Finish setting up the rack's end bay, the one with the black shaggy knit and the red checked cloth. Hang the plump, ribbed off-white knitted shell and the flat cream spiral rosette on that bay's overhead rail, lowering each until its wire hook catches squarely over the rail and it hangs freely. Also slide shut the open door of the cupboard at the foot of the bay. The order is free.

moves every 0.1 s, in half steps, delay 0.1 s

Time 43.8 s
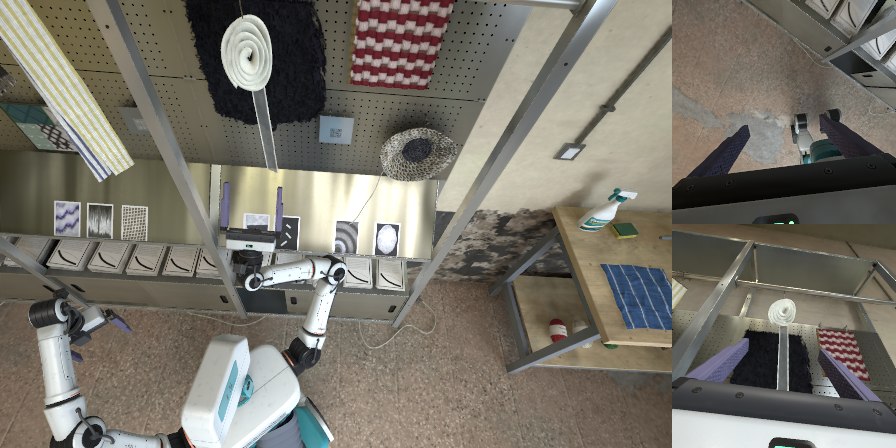C556 R460675400505424565600504496128e517761383 L347772322500600500578500562128e369741260

R454564516
R446580519496498502500
R444588519494498503500
R446590517492498503500e460510515
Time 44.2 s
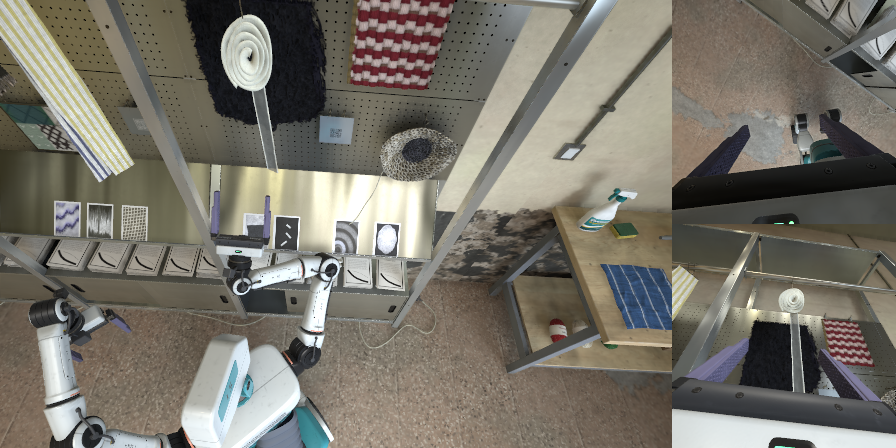C556 R448691403506426567600506497128e510764387 L347772322500600500578500562128e369741260

R448594516492498503460e460510515
R454596516490498503460e456516517
R457596513490500503460e454518516
R467582508492500503460e458524517
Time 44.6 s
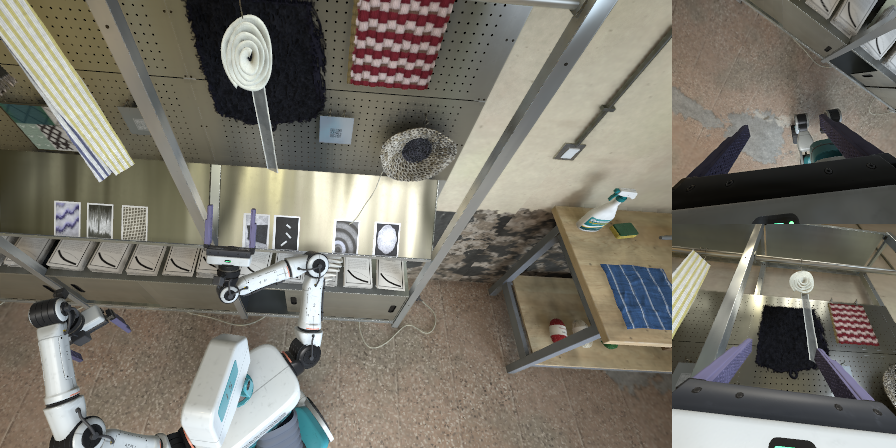C556 R438712407507431572600508498094e500767391 L347772322500600500578500562128e369741260

R474566505492498501460e450560536
R480558504492500501460e440596550
R481570508492500503460e433618544
R479586507490500503460e429630533
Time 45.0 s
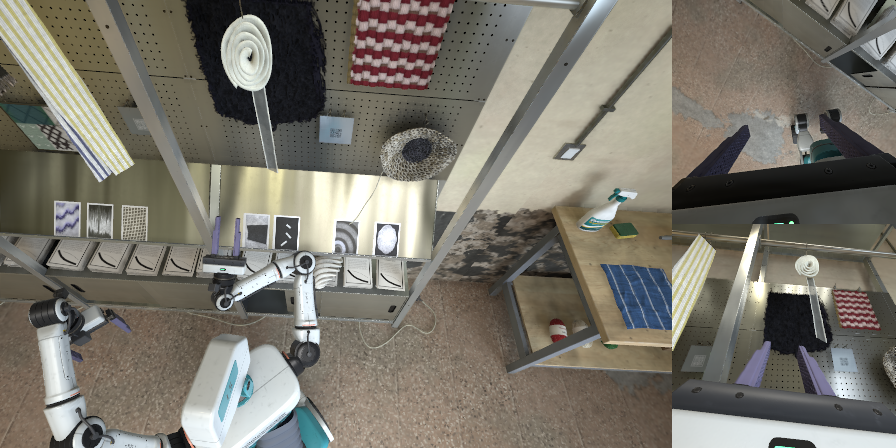C556 R433727408507435576600509498031e488786400 L347772322500600500578500562128e369741260

R479600509488502501469e434634518
R483608510486502502500e446630505
R485610510486500502500e461620493
R487610510486500502500e472614485
